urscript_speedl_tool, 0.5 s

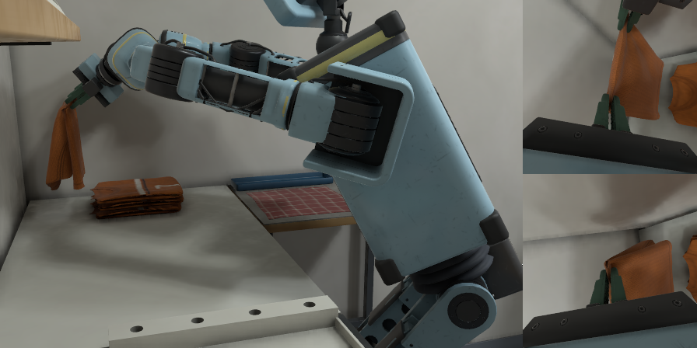R -512 146 1555, -80 60 -3, 59 79 18, 6. L -467 143 1402, -79 53 31, 59 79 16, 6. Base. Camera 1251, 0 23 97, 100 1 0

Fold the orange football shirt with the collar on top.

speedl(in_tool([-0.014, 0.065, 0.031, 0.00, -0.01, 0.01]), a=5) # right
rq_move(245) # right
speedl(in_tool([-0.023, 0.064, 0.023, 0.00, -0.01, 0.01]), a=5) # left
rq_move(247) # left
set_base([0.000, 0.000, 0.000])
